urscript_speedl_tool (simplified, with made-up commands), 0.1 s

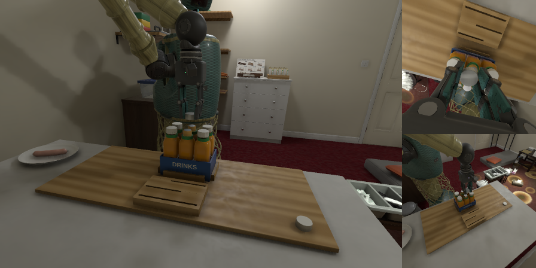R -27 139 627, 1 100 -1, -97 1 23, 31. Camera 373, 1 32 95, 100 -3 0

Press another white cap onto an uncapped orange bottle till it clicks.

speedl(in_tool([-0.010, 0.029, 0.025, 0.00, 0.00, 0.00]), a=5)
rq_move(255)
